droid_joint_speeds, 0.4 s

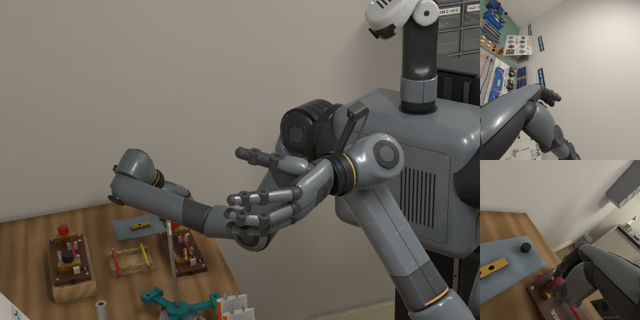R joints 4 23 74 79 -34 -114 105, 40 -697 842, 0 -2 -100, -99 17 -1, 13, tips 16 29 124, 25 58 124, 6 59 125, -14 43 56. L joints 41 14 -33 134 -12 -80 143, 528 -11 1339, 59 -79 17, -80 -55 23, 96, tips 17 13 122, 29 -106 123, 6 -107 125, -18 -107 121. Torso joints 669. Base. Camera 1266 659 1819, -68 -61 -41, -65 76 -6

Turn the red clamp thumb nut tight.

[0.05, 0.02, 0.04, -0.04, -0.05, -0.01, 0.04, 1.00, -0.003, -0.010, 0.010, 0.000, 0.007, 0.005, 0.000, 0.007, 0.005, 0.000, 0.000, 0.000, 0.00, 0.00, 0.00, -0.01, 0.00, 0.01, 0.00, 0.00, 0.000, 0.000, 0.000, 0.000, 0.000, 0.000, 0.000, 0.000, 0.000, 0.000, 0.000, 0.000, 0.000, 0.000, 0.000, -0.002]
